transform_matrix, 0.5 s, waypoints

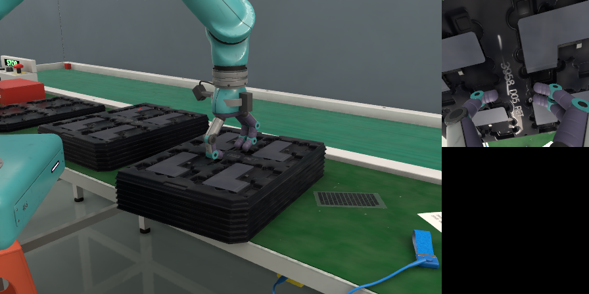R 477 136 67, 1 2 -100, 74 68 2, 48, tips 0 -31 109, 10 31 109, -10 31 109. Camera 395 -621 325, 8 95 -31, 100 -8 0
matrix: -0.678 0.735 0.015 0.477 0.735 0.677 0.019 0.136 0.004 0.023 -1.000 0.067; gripper: 0.048; thumb: 0.000 -0.031 0.109; index: 0.010 0.031 0.109; middle: -0.010 0.031 0.109

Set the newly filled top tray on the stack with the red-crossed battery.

matrix: -0.678 0.735 0.016 0.476 0.735 0.678 0.019 0.136 0.004 0.025 -1.000 0.057; gripper: 0.042; thumb: 0.000 -0.026 0.109; index: 0.010 0.026 0.109; middle: -0.010 0.027 0.109
